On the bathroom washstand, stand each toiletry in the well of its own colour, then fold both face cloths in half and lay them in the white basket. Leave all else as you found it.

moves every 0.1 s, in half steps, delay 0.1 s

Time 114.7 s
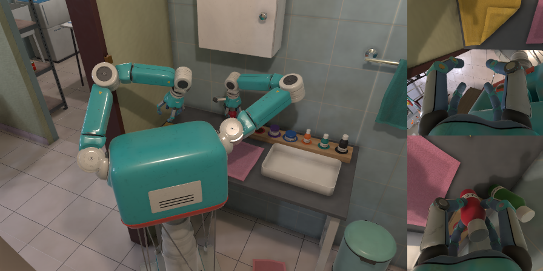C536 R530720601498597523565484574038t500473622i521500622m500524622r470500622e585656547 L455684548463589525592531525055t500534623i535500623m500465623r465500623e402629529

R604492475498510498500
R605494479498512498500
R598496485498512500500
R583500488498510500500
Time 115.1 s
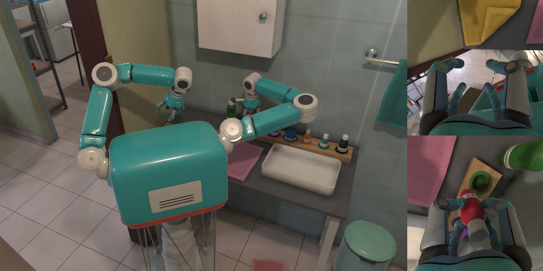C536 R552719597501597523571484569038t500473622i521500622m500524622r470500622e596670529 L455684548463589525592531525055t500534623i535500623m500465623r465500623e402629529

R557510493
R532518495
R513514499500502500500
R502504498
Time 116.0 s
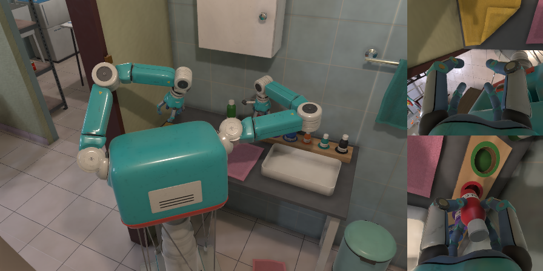C536 R563723597502598521574485566037t500473622i521500622m500524622r471500622e597674523 L455684548463589525592531525055t500534623i535500623m500465623r465500623e403629529

R497514512
R499518506
R500522502
R500526498
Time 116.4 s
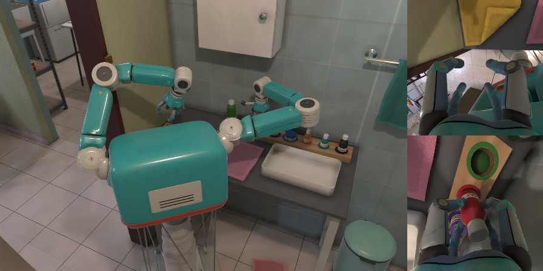C536 R562727599501598519574486566037t500473622i521500622m500524622r471500622e597673525 L455684548463589525592531525055t500534623i535500623m500465623r465500623e403629529

R500524498
R500514500
hold
R500502498m499478489
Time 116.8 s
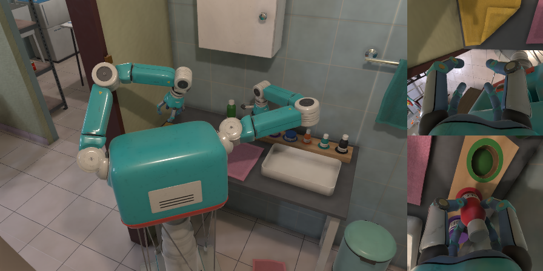C536 R562731599501598520574486566037t500473622i521500622m500523622r471500622e597672526 L455684548463589525592531525055t500534623i535500623m500465623r465500623e403629529

hold
R500498500
hold
hold
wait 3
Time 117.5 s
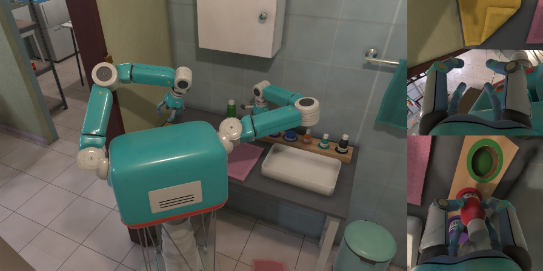C536 R562731599501598519574486566037t500473622i521500622m500523622r471500622e597672526 L455684548463589525592531525055t500534623i535500623m500465623r465500623e403629529

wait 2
Ri479500491m499479490
Rt500508497i490500496m499489496r513500496
R500502498t500499500i499500500m500500501r500500501
Rt500498500i501500500m500501500r498500500
Rt500497500i503500500m500502500r497500500
Rt500497500i504500500m500503500r497500500
Rt500494500i512500500m500509500r495500500
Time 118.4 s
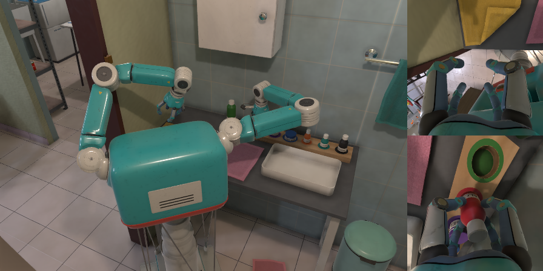C536 R562731599501598520574486566042t500470622i523500623m500525622r468500623e597672526 L455684548463589525592531525055t500534623i535500623m500465623r465500623e403629529

Rr495500500
Rt500497500r498500500
hold
Rm500502500r501500500
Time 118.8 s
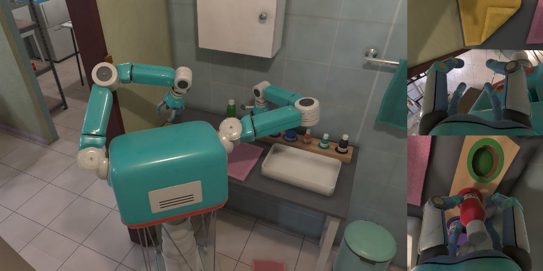C536 R562732599501598519574486566056t500465622i534500623m500534622r463500623e597672526 L455684548463589525592531525055t500534623i535500623m500465623r465500623e403629529

Rt500500501m500501501
Rm500501501
hold
R500496498
R500482498
R500458500t500499500i501500500m500501500
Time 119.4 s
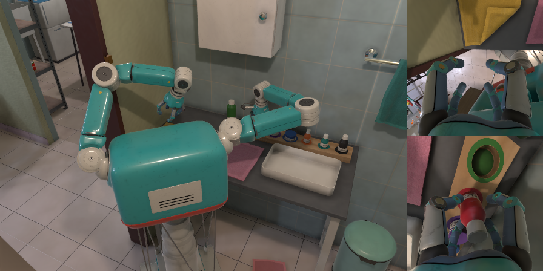C536 R562730599501598519574486566057t500465623i535500623m500535623r464500623e597672525 L455684548463589525592531525055t500534623i535500623m500465623r465500623e403629529

R493436503t500495500i506500500m500505500r495500500
R483420504502500500500
R458426511508500500500
R432448521515500499500
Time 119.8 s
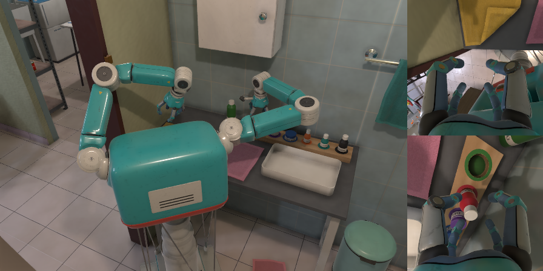C536 R560717600501598521574485566065t500461623i539500623m500539623r461500623e596671526 L455684548463589525592531525055t500534623i535500623m500465623r465500623e403629529

R418464535518500500500
R418470547518500500500
R425472557519500498500
R434476565519500498500
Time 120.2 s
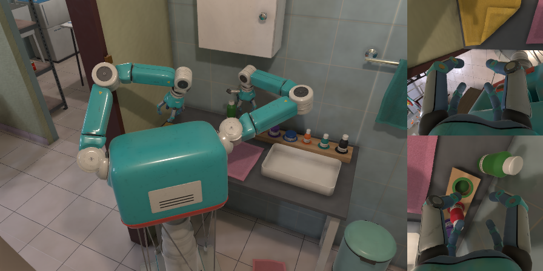C536 R543710608501594533574477563067t500460623i541500623m500540623r460500623e592664536 L455684548463589525592531525055t500534623i535500623m500465623r465500623e403629529

R441480571516500500500e456458560
R448484574514498501500e452460557
R461490563510498500500
R474502543506500499500
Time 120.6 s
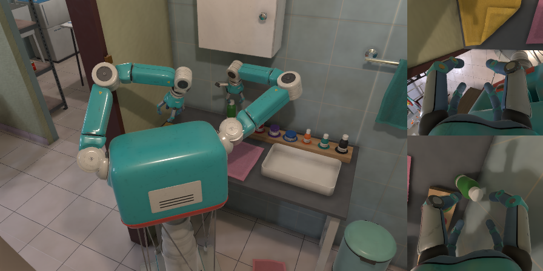C536 R530706624502590543573470561067t500460623i541500623m500540623r459500623e583655549 L455684548463589525592531525055t500534623i535500623m500465623r465500623e403629529

R486502524
R494500507504500501500
hold
hold
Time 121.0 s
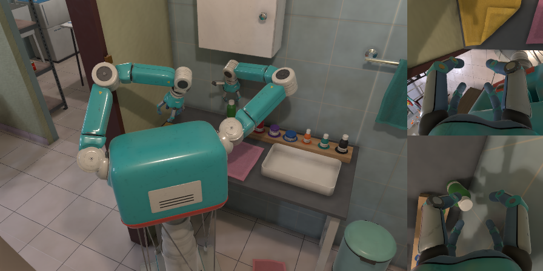C536 R527707628502589546573468560067t500460623i541500623m500540623r459500623e578653554 L455684548463589525592531525055t500534623i535500623m500465623r465500623e403629529

hold
hold
R502516498
R502538498
R502550500
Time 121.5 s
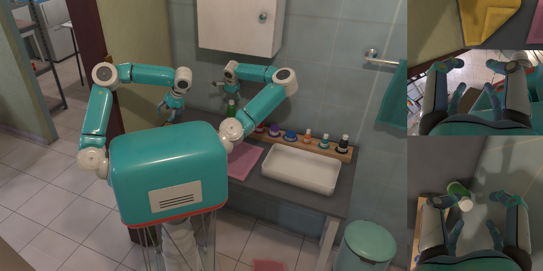C536 R527708628501589546573468560067t500460623i541500623m500540623r459500623e579653554 L455684548463589525592531525055t500534623i535500623m500465623r465500623e403629529

R500552500
R500554498
R502552498t500504500i496500500m500496500r504500500
R502542498t500505500i495500501m500495500r505500501
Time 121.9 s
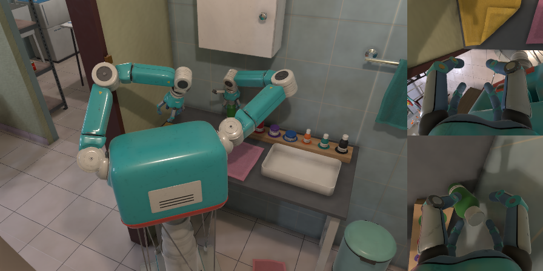C536 R528720629502589546573468560067t500460623i541500623m500540623r459500623e579656557 L455684548463589525592531525055t500534623i535500623m500465623r465500623e403629529

R500532498t500505500m500495500e492498508
R498516498t500505500i495500500m500495500r505500500e495498505
Rt500500499i495500500m500495500r506500500
Rt500499500i494500500m500495500r501500500
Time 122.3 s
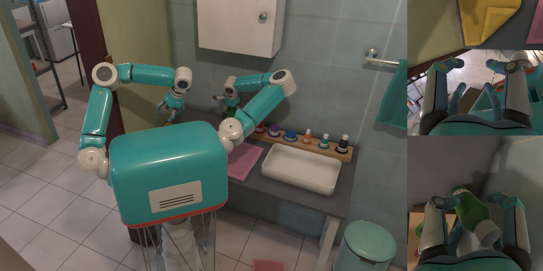C536 R528727629502589546573468560057t500465623i536500623m500535623r464500624e578657558 L455684548463589525592531525055t500534623i535500623m500465623r465500623e403629529

Ri495500500m500495500
Ri495500500m500495500
Ri494500500m500494500
Ri495500500m500494500
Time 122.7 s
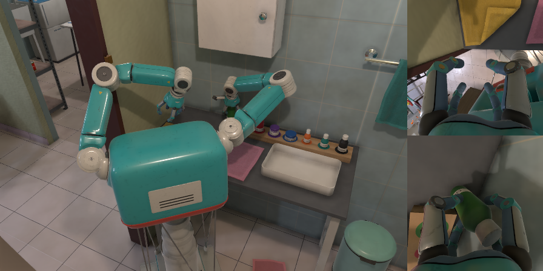C536 R528728629502589545574468560052t500464623i530500623m500529623r464500624e578657558 L455684548463589525592531525055t500534623i535500623m500465623r465500623e403629529

Rt500502499i498500499m500498499r503500499
Rt500509498i489500496m500488496r513500497
Rt500516495i479500490m500479490r523500492
Rt500520494i473500487m500473487r528500489
hold
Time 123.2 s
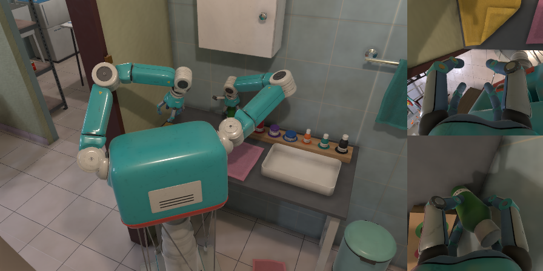C536 R528728629501589545574468560047t500466623i527500623m500526623r467500623e578657558 L455684548463589525592531525055t500534623i535500623m500465623r465500623e403629529

Rr526500490
Ri475500489m500476489
hold
R502494498
R506476491
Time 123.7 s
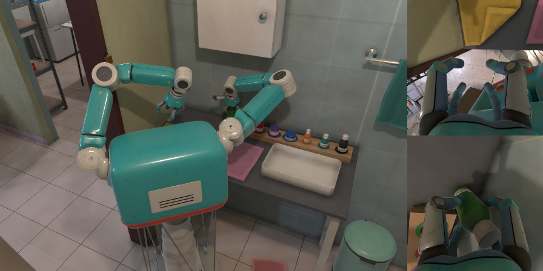C536 R528727629501589545574468560046t500466623i526500622m500526622r467500623e578657558 L455684548463589525592531525055t500534623i535500623m500465623r465500623e403629529

R513454480498500500500
R529442455498500502500
R544442432496500501500
R555458422494500501500
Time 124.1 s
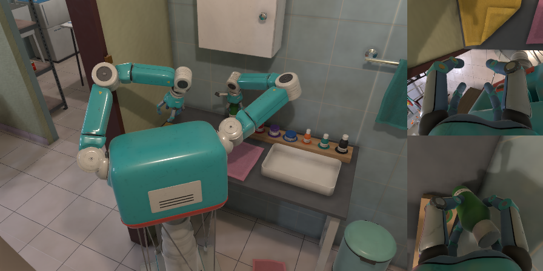C536 R532719622501590544574470560046t500466623i526500622m500526622r467500623e582657552 L455684548463589525592531525055t500534623i535500623m500465623r465500623e403629529

R555474429491500502500
R543496448
R528508469496500501500
R513508487496500499500
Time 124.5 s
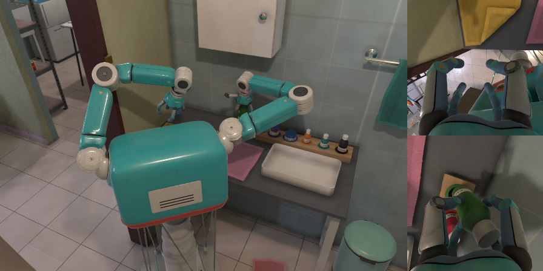C536 R543716609500592540574473562046t500466623i526500622m500526622r467500623e592664536 L455684548463589525592531525055t500534623i535500623m500465623r465500623e403629529

R503502495
hold
hold
R500504498500500498500
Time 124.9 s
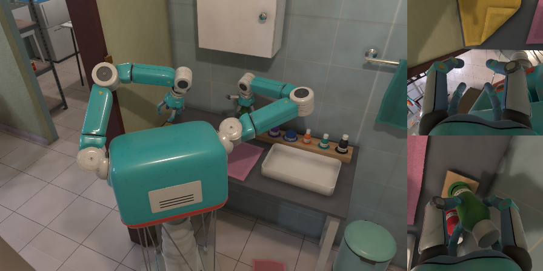C536 R544717608500592539574474562046t500466623i526500622m500526622r467500623e593666535 L455684548463589525592531525055t500534623i535500623m500465623r465500623e403629529

R500512498498500498500
R500518498498500498500
R500520498
R500524498
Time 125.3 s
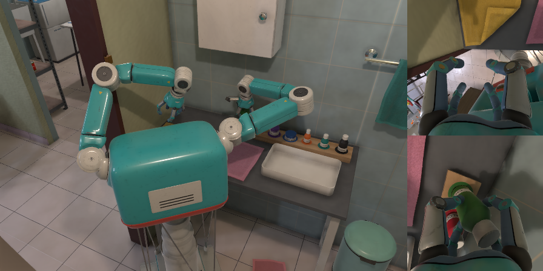C536 R544721608502592538573473562046t500466623i526500622m500526622r467500623e593665536 L455684548463589525592531525055t500534623i535500623m500465623r465500623e403629529

R500522498
R498512498t500519493i476500489m501476489
Rm501476489
R500496498m501477489
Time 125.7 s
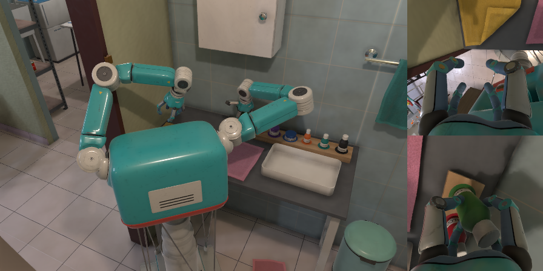C536 R544726608502592538573473562046t500466623i526500622m500526622r467500623e593665536 L455684548463589525592531525055t500534623i535500623m500465623r465500623e403629529

Rm501477489
Rm501477489
Rm501477489
Rt500510497i487500496m501488496r514500496
Rt500499500i499500500m500499500r501500500
Rt500498500i501500500m500501500r499500500
Rt500498500i502500500m500502500r498500500
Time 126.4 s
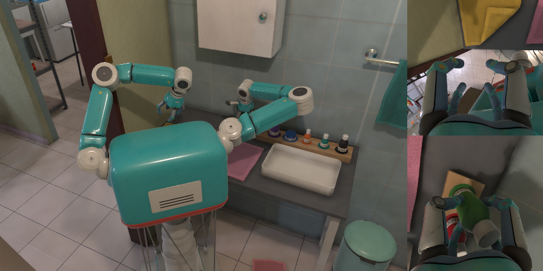C536 R544726608502592538573473562048t500465623i527500623m500526623r467500623e593665536 L455684548463589525592531525055t500534623i535500623m500465623r465500623e403629529

Rt500497500i503500500m500503500r497500500
Rt500493500i512500500m500512500r493500500
Rm500512500r493500500
Rt500498500
